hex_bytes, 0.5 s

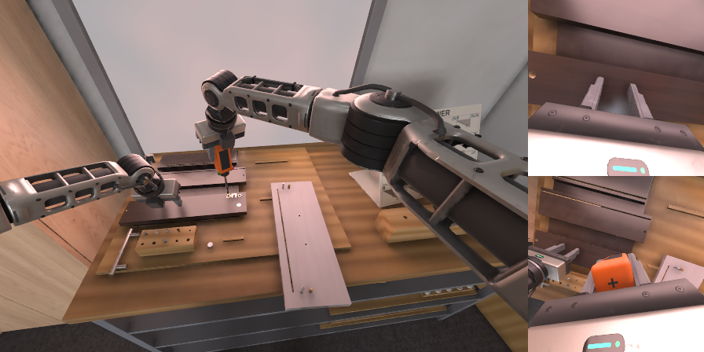R -124 329 473, -20 93 31, 83 -1 56, 42. L -299 489 429, -2 93 36, 100 0 7, 44. Base. Camera 543, 0 66 75, 100 0 0

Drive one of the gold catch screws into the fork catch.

7F78127FE6BF800B1EB608008008008008008009A1800800800
